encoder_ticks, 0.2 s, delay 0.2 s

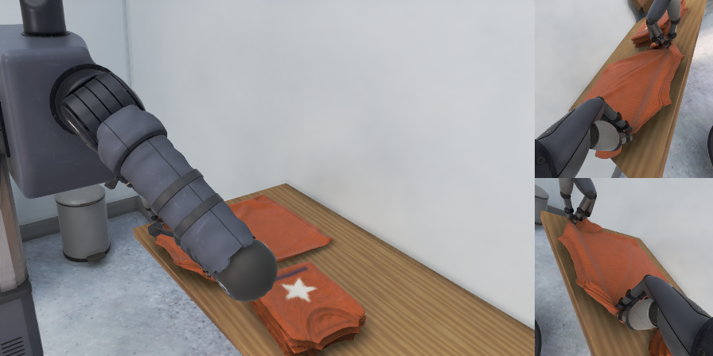R joints 30 52 -90 122 -12 -47 68, 336 -106 40, 10 6 -99, 82 56 12, 0, tips 14 40 125, 22 52 126, 4 51 126, -13 47 121, -28 49 109. L joints 2 60 -56 121 6 -31 38, 338 176 41, 10 -7 -99, -78 62 -12, 0, tips 15 -38 126, 21 -51 126, 4 -47 125, -13 -47 121, -28 -49 109. Torso joints 803. Base. Camera -174 -947 769, 57 70 -43, 79 -60 6
2384,2640,1020,3432,1916,1511,2825,0,14,40,125,22,52,126,4,51,126,-13,47,121,-28,49,109,2067,2731,1416,3423,2112,1696,2486,0,15,-38,126,21,-51,126,4,-47,125,-13,-47,121,-28,-49,109,803,0,0,2048

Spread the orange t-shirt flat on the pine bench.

2355,2635,1012,3420,1892,1511,2830,0,20,74,107,19,30,116,5,42,121,-13,48,121,-28,49,109,2039,2719,1403,3414,2053,1690,2523,0,19,-76,107,19,-30,116,5,-39,120,-13,-47,121,-28,-50,109,803,0,0,2048
